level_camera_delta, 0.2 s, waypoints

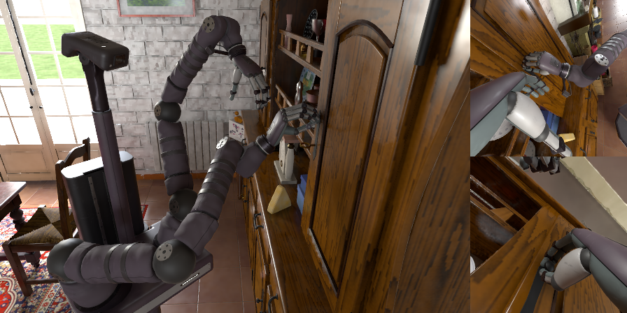R 237 302 865, 99 -11 5, -11 -99 6, 2, tips 15 36 139, 21 53 140, 4 51 140, -13 47 136, -27 49 121. L 34 290 1013, 0 100 0, -68 0 73, 114, tips 15 24 137, 21 -109 141, 4 -109 141, -13 -110 136, -28 -111 118. Camera 1807, 0 44 90, 100 0 0

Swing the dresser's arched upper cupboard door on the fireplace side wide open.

R487499500500497499498t501515495i499491496m500495498r500499500l500500500 L500500500500500500500
